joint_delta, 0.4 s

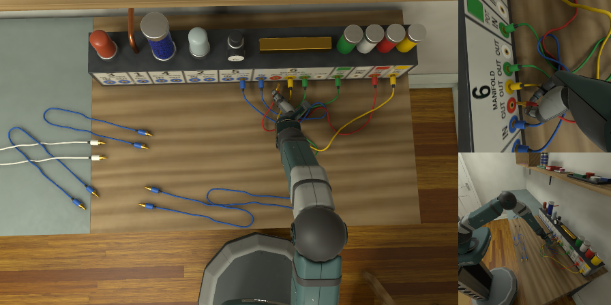R joints -12 55 95 -6 137, 723 151 48, 73 57 -37, 1 -55 -83, 3, tips 16 34 124, 16 59 124, 7 45 62. Torso joints 710. Base. Camera 366 235 1276, 13 2 -99, 19 -98 1

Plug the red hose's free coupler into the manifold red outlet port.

R500509486505500497t501519493i503482493m500500500
